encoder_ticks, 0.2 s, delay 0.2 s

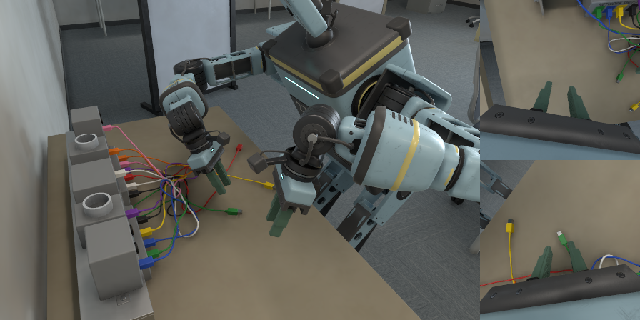R joints 112 11 -86 87 107 -80 -65, 434 64 88, -35 30 -89, 66 75 0, 32. L joints 149 80 -105 125 95 -83 25, 443 360 199, 27 -10 -96, -34 -94 1, 32. Torso joints 362. Base. Camera 720 829 680, -34 -78 -53, -91 40 0
3325,2178,1064,3043,3263,1143,1306,32,3746,2959,852,3469,3127,1108,2335,32,362,0,0,2048

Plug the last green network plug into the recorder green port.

3305,2105,1037,2983,3253,1129,1197,32,3744,2959,850,3470,3125,1110,2335,32,363,0,0,2048
